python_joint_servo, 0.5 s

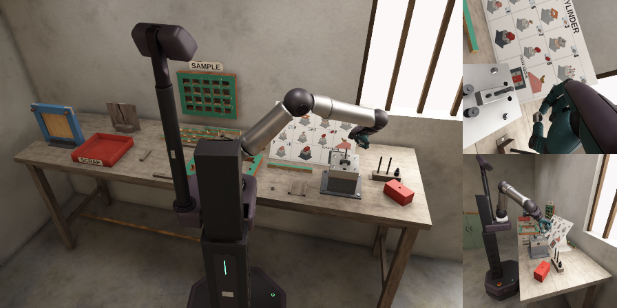R joints 79 47 10 64 36 64 -121, 344 -558 200, 14 -29 -95, 90 44 -1, 5, tips 18 32 107, 18 61 108, 6 44 68, -10 41 60, -22 40 54. Torso joints 693. Base. Camera -972 -184 1055, 81 13 -57, 12 -99 -5
arm.servo_j([1.384, 0.824, 0.170, 1.117, 0.634, 1.112, -2.108])
arm.gripper.move(0.005)
arm.move_thumb(0.018, 0.032, 0.107)
arm.move_index(0.018, 0.061, 0.108)
arm.move_middle(0.006, 0.044, 0.068)
arm.move_ring(-0.010, 0.041, 0.060)
arm.move_little(-0.022, 0.040, 0.054)
torso.move(0.693)
base.move(0.000, 0.000, 0.000)

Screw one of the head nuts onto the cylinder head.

arm.servo_j([1.515, 0.687, 0.267, 1.344, 0.488, 1.436, -2.586])
arm.gripper.move(0.000)
arm.move_thumb(0.018, 0.036, 0.105)
arm.move_index(0.018, 0.057, 0.106)
arm.move_middle(0.006, 0.045, 0.065)
arm.move_ring(-0.010, 0.042, 0.058)
arm.move_little(-0.022, 0.041, 0.052)
